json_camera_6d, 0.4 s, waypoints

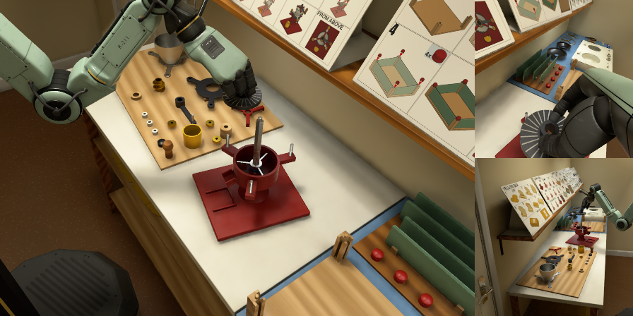R 8 -159 948, 26 46 85, 65 56 -51, 12, tips 21 35 149, 21 78 150, 8 54 75, -13 52 68. Base. Camera 885, 3 -70 -71
{"arm": {"position": [0.008, -0.159, 0.948], "rotation": [0.710, -0.686, 0.156, 0.654, 0.561, -0.507], "gripper": 0.012, "thumb": [0.021, 0.035, 0.149], "index": [0.021, 0.078, 0.150], "middle": [0.008, 0.054, 0.075], "ring": [-0.013, 0.052, 0.068]}, "base": [0.000, 0.000, 0.000]}

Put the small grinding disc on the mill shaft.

{"arm": {"position": [0.049, -0.119, 0.916], "rotation": [0.723, -0.677, 0.141, 0.634, 0.569, -0.523], "gripper": 0.000, "thumb": [0.023, 0.050, 0.145], "index": [0.023, 0.063, 0.146], "middle": [0.008, 0.054, 0.076], "ring": [-0.013, 0.052, 0.068]}, "base": [0.000, 0.000, 0.000]}
